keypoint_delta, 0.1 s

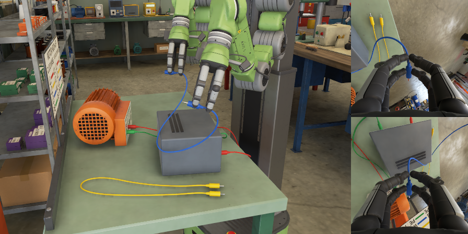R -3 270 1104, -12 90 -41, -10 -42 -90, 0, tips 18 -7 147, 18 9 148, -18 11 147, -18 -13 147. L 64 272 762, -27 86 -42, 3 -43 -90, 0, tips 18 5 148, 18 -9 147, -18 -13 146, -18 11 146. Base. Camera 558, 0 37 93, 100 1 0

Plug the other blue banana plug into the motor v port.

R502499504499497495500501503t500511495i500484493m500486494r500514494 L502498504499499499499499499t500489494i500516493m500513495r500487494 B453465522
